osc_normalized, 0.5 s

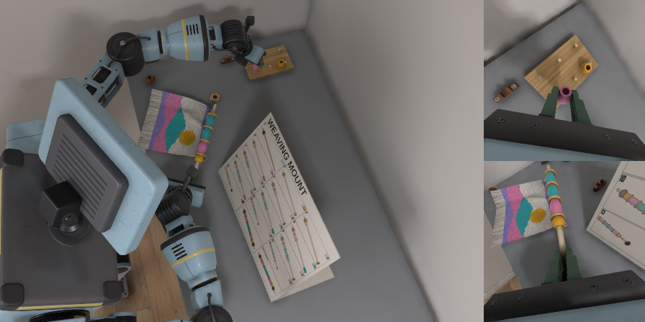R 417 194 45, 30 64 -71, 91 -42 1, 10. L 682 568 63, 42 14 -89, 67 -72 20, 23. Base. Camera 407 -418 1440, 11 42 -90, 98 -18 3

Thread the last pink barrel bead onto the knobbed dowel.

[0.000, 0.000, 0.000, 0.000, 0.000, 0.000, 1.00, -0.359, -0.268, -0.026, -0.514, 0.282, 0.055, 0.99, 0.000, 0.000, 0.000]
